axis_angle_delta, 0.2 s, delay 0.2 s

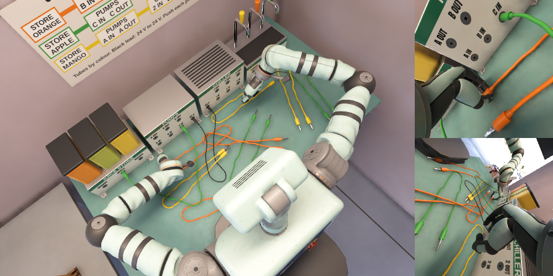R 445 -304 147, 12 1 -99, 1 100 1, 13, tips 15 22 91, 14 57 92, 5 37 62. L 497 115 17, 1 10 -100, -100 3 -1, 10, tips 13 -29 103, 17 -52 104, 4 -52 105. Base. Camera 54 115 1104, 36 -17 -92, -64 -76 -10

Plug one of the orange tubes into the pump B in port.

right position: 0.0 0.0 0.0; gripper: 1.3; thumb: 0.0 0.0 0.0; index: 0.0 0.1 0.0; middle: 0.0 0.0 0.0
left position: 0.2 -1.1 2.6; rotation: 0.06 0.01 -1.00 10.4; gripper: 0.0; thumb: 0.1 -1.4 -0.5; index: 0.0 0.9 -0.4; middle: 0.0 0.5 -0.2
base: 0.0 0.0 0.0
